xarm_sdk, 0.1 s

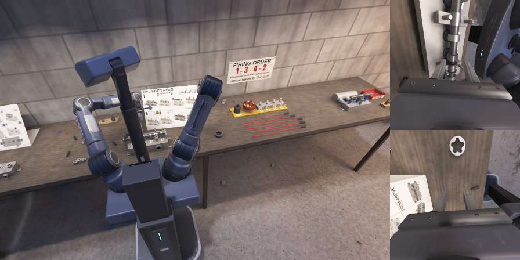R 382 -387 174, 0 0 -100, -100 -1 0, 40. L 396 36 138, -55 1 -84, -84 0 55, 45. Base. Camera -635 -103 1037, 72 -16 -68, -23 -97 -2
right.set_servo_cartesian([381.7, -386.8, 174.0, 179.9, 0.1, -89.5])
right.set_gripper_position(306)
left.set_servo_cartesian([395.5, 36.4, 137.9, 146.9, 0.5, -90.0])
left.set_gripper_position(344)
base.move(0.0, 0.0, 0.0)

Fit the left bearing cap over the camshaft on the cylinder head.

right.set_servo_cartesian([381.5, -386.7, 174.2, 179.9, 0.1, -89.5])
left.set_servo_cartesian([395.3, 42.8, 172.4, 147.3, 0.5, -90.0])
base.move(-0.1, -0.1, 0.0)
